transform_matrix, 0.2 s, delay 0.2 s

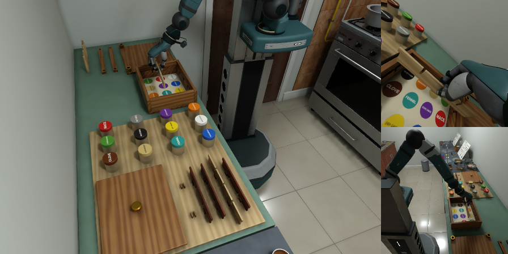R 88 -548 138, -1 -1 -100, 4 -100 1, 1, tips 15 37 124, 24 53 126, 7 54 125. Base. Camera 1134 -641 767, -70 17 -70, 23 97 1
matrix: 0.999 0.037 -0.009 0.088 0.037 -0.999 -0.006 -0.548 -0.009 0.006 -1.000 0.138; gripper: 0.001; thumb: 0.015 0.037 0.124; index: 0.024 0.053 0.126; middle: 0.007 0.054 0.125
base: 0.000 0.000 0.000

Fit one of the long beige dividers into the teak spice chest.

matrix: 0.996 0.080 -0.042 0.087 0.077 -0.995 -0.070 -0.561 -0.048 0.067 -0.997 0.105; gripper: 0.000; thumb: 0.016 0.041 0.123; index: 0.024 0.051 0.126; middle: 0.006 0.052 0.125
